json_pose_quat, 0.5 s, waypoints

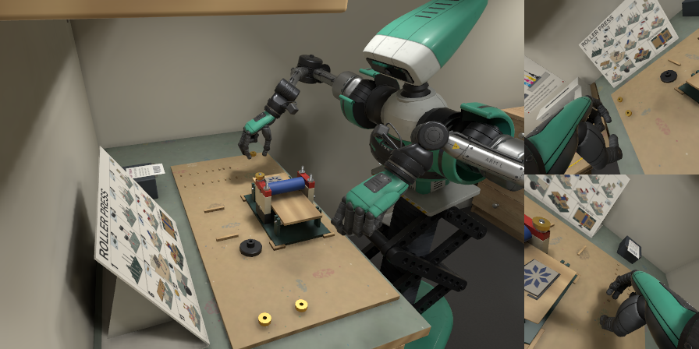R 464 -237 918, 0 1 -100, 100 -8 0, 38, tips 15 21 125, 23 73 126, 6 73 125, -10 40 66, -22 39 59. L 457 311 985, 1 0 -100, -100 0 -1, 12, tips 17 -28 107, 17 -66 108, 7 -43 74, -10 -40 66, -21 -39 59. Base. Camera 831 767 1415, -32 -82 -47, -93 36 1
{"right": {"position": [0.464, -0.237, 0.918], "rotation": [0.003, -0.733, -0.680, -0.001], "gripper": 0.038, "thumb": [0.015, 0.021, 0.125], "index": [0.023, 0.073, 0.126], "middle": [0.006, 0.073, 0.125], "ring": [-0.010, 0.040, 0.066], "little": [-0.022, 0.039, 0.059]}, "left": {"position": [0.457, 0.311, 0.985], "rotation": [0.002, -0.708, 0.706, -0.004], "gripper": 0.012, "thumb": [0.017, -0.028, 0.107], "index": [0.017, -0.066, 0.108], "middle": [0.007, -0.043, 0.074], "ring": [-0.010, -0.040, 0.066], "little": [-0.021, -0.039, 0.059]}, "base": [0.000, 0.000, 0.000]}

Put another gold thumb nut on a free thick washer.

{"right": {"position": [0.404, -0.429, 0.856], "rotation": [0.006, -0.613, -0.790, 0.001], "middle": [0.006, 0.074, 0.125], "ring": [-0.010, 0.040, 0.065], "little": [-0.021, 0.039, 0.059]}, "left": {"rotation": [0.002, -0.709, 0.706, -0.004], "gripper": 0.013, "ring": [-0.010, -0.040, 0.065], "little": [-0.020, -0.039, 0.059]}}
